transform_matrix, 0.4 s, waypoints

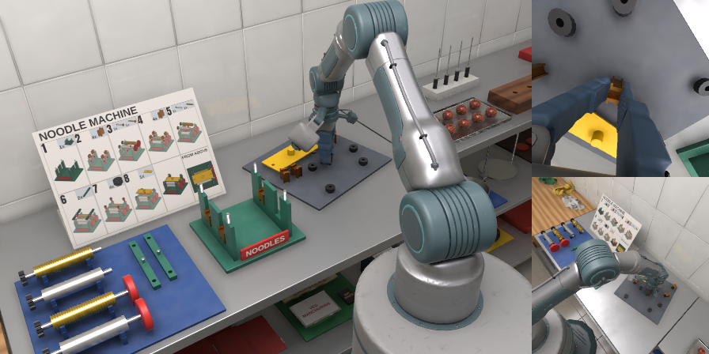R 590 -317 30, 0 0 -100, -48 88 0, 17. Base. Camera -326 705 928, 62 -54 -57, -68 -73 -5
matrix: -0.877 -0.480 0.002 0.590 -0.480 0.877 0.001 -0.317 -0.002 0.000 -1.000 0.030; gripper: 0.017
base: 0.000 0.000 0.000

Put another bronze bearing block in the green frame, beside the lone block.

matrix: -0.916 -0.401 0.001 0.578 -0.401 0.916 0.003 -0.285 -0.002 0.002 -1.000 0.072; gripper: 0.000
